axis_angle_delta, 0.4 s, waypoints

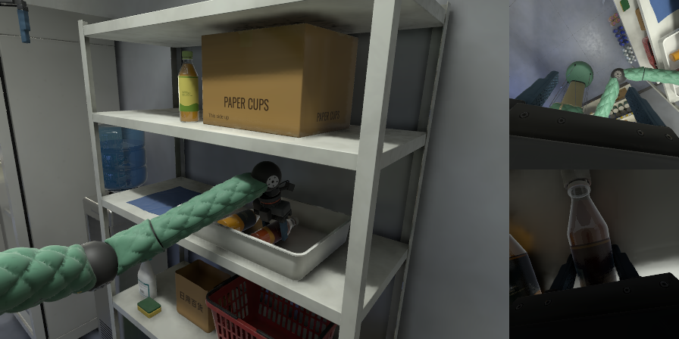R 749 -832 28, 18 -20 -96, -69 -72 2, 54. L 730 -120 584, 0 0 -100, 0 -100 0, 110. Camera -179 -658 486, 96 -10 -26, -10 -99 2

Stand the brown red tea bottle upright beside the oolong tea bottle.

right position: 0.3 0.3 0.5; rotation: -0.88 0.47 0.07 3.6; gripper: 4.3
left position: 0.0 -0.1 0.0; rotation: -0.51 -0.85 0.09 0.1
